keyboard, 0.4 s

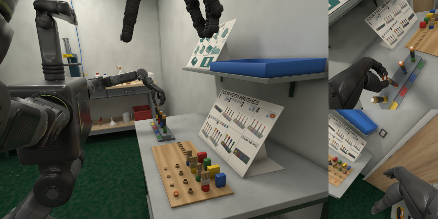R 6 -36 287, 1 100 0, 98 -1 21, 96, tips 15 -12 123, 21 106 124, 4 106 125, -13 107 122, -28 104 102. L -58 292 1137, -4 99 -13, -98 -1 21, 12, tips 16 -33 125, 24 -59 126, 6 -61 126, -10 -41 63, -21 -39 57. Base. Camera 462, -2 28 96, 100 7 0

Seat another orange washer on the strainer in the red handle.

L> d1 f11 w4 k13 j3 x12
